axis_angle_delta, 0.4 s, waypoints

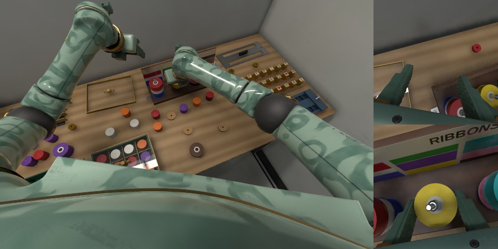R 571 118 60, 42 26 -87, 51 -86 -1, 55. L 572 278 181, 57 -1 -82, 1 -100 1, 65. Base. Camera 122 9 568, 43 6 -90, 14 -99 0

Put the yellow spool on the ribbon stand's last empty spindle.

right position: -0.1 0.0 -2.5; rotation: 0.54 -0.82 -0.18 0.1; gripper: 4.7
base: 0.0 0.0 0.0
